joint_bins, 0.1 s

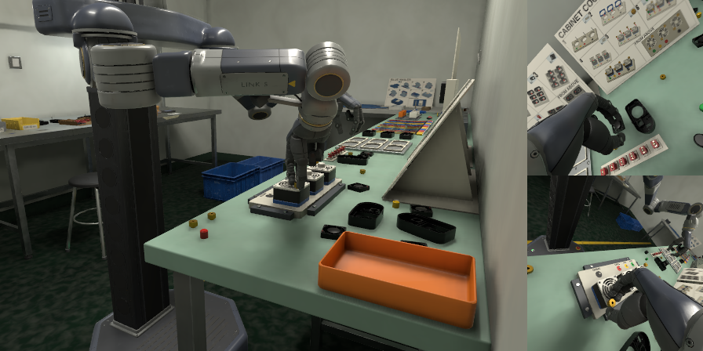R joints 31 85 -86 58 121 -95 -96, 510 -143 70, 1 1 -100, -57 82 1, 17, tips 15 31 124, 24 63 125, 6 63 125, -10 40 65, -21 39 60. L joints 87 65 -67 106 64 -81 8, 452 406 99, 0 0 -100, -100 0 0, 23, tips 15 -28 124, 24 -66 126, 6 -66 126, -10 -40 66, -21 -39 59. Torso joints 476. Base. Camera 775 -791 267, -45 85 -26, 88 47 0

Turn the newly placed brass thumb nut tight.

112 131 123 111 122 107 89 45 128 128 128 128 128 128 128 128 128 128 128 128 128 128 128 128 128 128 128 128 128 128 60 128 128 128 128 128 128 128 128 128 128 128 128 128 128 128 128 128 128 128
